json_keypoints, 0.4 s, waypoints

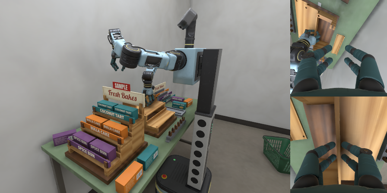R 296 153 128, 3 -1 -100, -100 3 -3, 13, tips 18 -15 131, 19 14 130, -19 14 130, -19 -14 130. L 443 282 407, 9 -23 -97, 93 37 -1, 30, tips 19 23 131, 19 -23 131, -19 -23 131, -19 23 131. Base. Camera -256 1057 532, 51 -80 -31, -84 -53 0
{"right": {"points": [292.6, 154.1, 248.1, 312.8, 152.2, 128.6, 279.7, 153.2, 127.6], "thumb": [18.4, -15.0, 130.5], "index": [18.6, 14.4, 130.0], "middle": [-18.6, 14.5, 130.3], "ring": [-18.6, -14.1, 129.8]}, "left": {"points": [433.1, 309.2, 523.1, 466.7, 291.2, 406.6, 420.3, 272.5, 406.9], "thumb": [18.5, 23.0, 131.0], "index": [18.6, -23.2, 131.0], "middle": [-18.6, -23.3, 130.8], "ring": [-18.6, 23.2, 131.2]}, "base": [0.0, 0.0, 0.000]}

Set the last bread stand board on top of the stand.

{"right": {"points": [306.4, 147.4, 319.8, 331.4, 145.8, 200.6, 290.1, 147.0, 199.1], "thumb": [18.4, -19.1, 130.9], "index": [18.6, 18.9, 131.2], "middle": [-18.6, 18.0, 130.8], "ring": [-18.6, -18.5, 131.0]}, "left": {"points": [433.1, 309.0, 523.1, 466.8, 291.1, 406.6, 420.4, 272.4, 406.8], "thumb": [18.5, 22.5, 131.4], "index": [18.6, -24.0, 131.0], "middle": [-18.6, -23.4, 130.7], "ring": [-18.6, 23.1, 131.2]}, "base": [-0.2, 0.2, 0.000]}
